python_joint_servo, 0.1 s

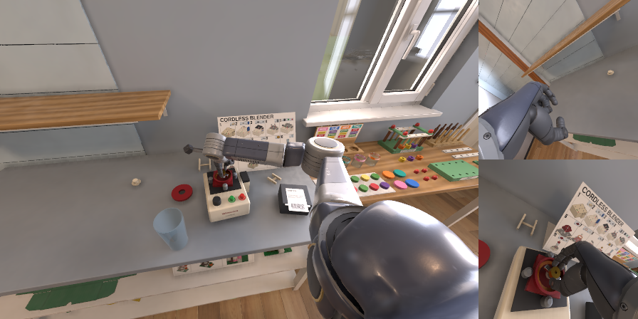R joints 43 83 -91 85 46 -83 84, 594 -274 151, 0 0 -100, 77 -64 0, 23, tips 15 27 124, 24 64 126, 6 65 126, -10 43 56, -22 42 51. L joints 69 66 -47 121 50 -91 29, 481 319 333, 34 3 -94, -94 -8 -34, 15, tips 17 -25 106, 17 -68 108, 6 -44 74, -10 -40 66, -21 -39 59. Torso joints 603. Base. Head -33 39. Camera 106 -45 655, 65 -42 -64, -54 -84 0
right.servo_j([0.751, 1.447, -1.594, 1.476, 0.806, -1.456, 1.473])
right.gripper.move(0.023)
right.move_thumb(0.015, 0.027, 0.124)
right.move_index(0.024, 0.064, 0.126)
right.move_middle(0.006, 0.065, 0.126)
right.move_ring(-0.010, 0.043, 0.056)
right.move_little(-0.022, 0.042, 0.051)
left.servo_j([1.201, 1.144, -0.824, 2.112, 0.870, -1.588, 0.500])
left.gripper.move(0.015)
left.move_thumb(0.017, -0.025, 0.106)
left.move_index(0.017, -0.068, 0.108)
left.move_middle(0.006, -0.044, 0.074)
left.move_ring(-0.010, -0.040, 0.066)
left.move_little(-0.021, -0.039, 0.059)
torso.move(0.603)
base.move(0.000, 0.000, 0.000)
head.move(-0.573, 0.689)

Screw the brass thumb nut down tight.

right.servo_j([0.901, 1.449, -1.601, 1.542, 0.902, -1.165, 1.048])
right.gripper.move(0.032)
right.move_thumb(0.015, 0.022, 0.125)
right.move_index(0.024, 0.070, 0.126)
right.move_middle(0.006, 0.070, 0.126)
right.move_ring(-0.010, 0.041, 0.060)
right.move_little(-0.022, 0.041, 0.055)
left.servo_j([1.198, 1.147, -0.823, 2.109, 0.871, -1.590, 0.501])
left.move_index(0.017, -0.068, 0.107)
left.move_little(-0.021, -0.039, 0.058)
